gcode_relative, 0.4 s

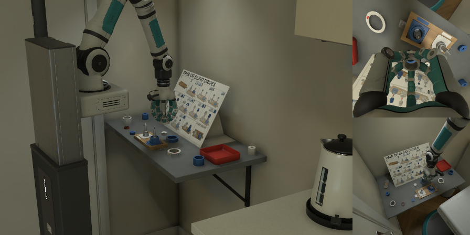R 424 53 124, 0 -1 -100, 57 82 -1, 35, tips 0 -26 146, 24 -8 146, 15 21 146, -15 21 147, -25 -8 146. Base. Camera -678 -1673 792, 53 79 -31, 83 -56 -1

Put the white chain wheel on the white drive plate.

G91 G1 X-35.1 Y79.4 Z4.4 A0.1 B0.1 C3.1 S20.1
M100 (index) 1.0 0.4 1.2
